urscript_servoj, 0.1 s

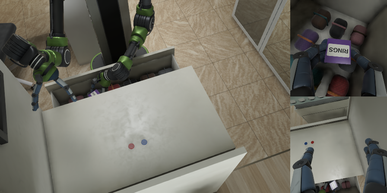R joints 24 41 111 56 -112 98, 665 -359 1063, 66 -8 -75, -11 -99 0, 126, tips 0 -75 146, 12 74 147, -12 74 147. L joints -40 10 80 55 -84 42, 409 -231 641, 22 -62 -75, -94 -35 1, 54, tips 0 35 145, 12 -36 146, -12 -36 146. Torso joints 462. Camera 1275 -145 1937, -50 11 -86, 32 95 -6
servoj([0.4179, 0.7182, 1.9414, 0.9688, -1.9516, 1.7114]) # right
rq_move(0) # right
set_thumb([0.000, -0.075, 0.146]) # right
set_index([0.012, 0.074, 0.147]) # right
set_middle([-0.012, 0.074, 0.147]) # right
servoj([-0.6951, 0.1830, 1.4003, 0.9602, -1.4600, 0.7259]) # left
rq_move(145) # left
set_thumb([0.000, 0.035, 0.145]) # left
set_index([0.012, -0.036, 0.146]) # left
set_middle([-0.012, -0.036, 0.146]) # left
set_torso([0.462])

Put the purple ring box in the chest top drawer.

servoj([-0.6940, 0.1848, 1.3835, 0.9617, -1.4521, 0.7131]) # left
rq_move(175) # left
set_thumb([0.000, 0.022, 0.143]) # left
set_index([0.012, -0.025, 0.145]) # left
set_middle([-0.012, -0.025, 0.145]) # left
